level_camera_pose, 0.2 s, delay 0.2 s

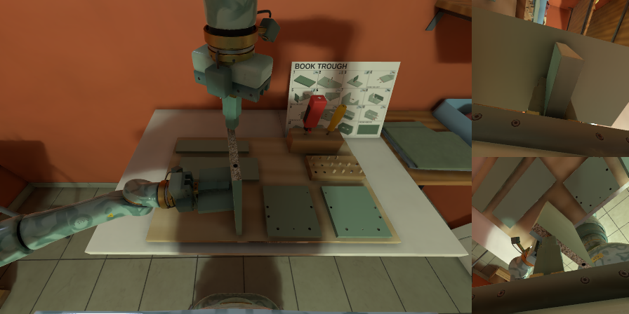R -7 218 273, -1 100 1, 86 1 -51, 0. L -28 391 226, 100 -2 10, -2 -100 0, 15. Base. Head 0 50. Camera 556, 0 77 64, 100 0 0
R498554318499600501586501449000 L493598307600498510498400500015 B500500500 E500500

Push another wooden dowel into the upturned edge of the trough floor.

R499560318500600500586500449000 L493599307600499509499400500000
